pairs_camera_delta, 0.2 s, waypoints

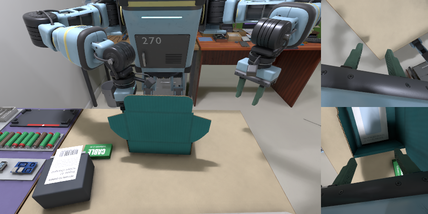R -103 28 589, 6 82 57, -3 57 -82, 83. L 298 -33 573, 2 79 62, -61 -48 63, 50. Base. Camera 1293, -1 -79 -62

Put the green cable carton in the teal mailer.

R: position x=-60 y=-6 z=+8 rotation rx=-0.1 ry=+0.1 rz=-1.8 grip=-4 | L: position x=+0 y=+0 z=-1 | base forward=+0 left=+0 turn_left=+0.0
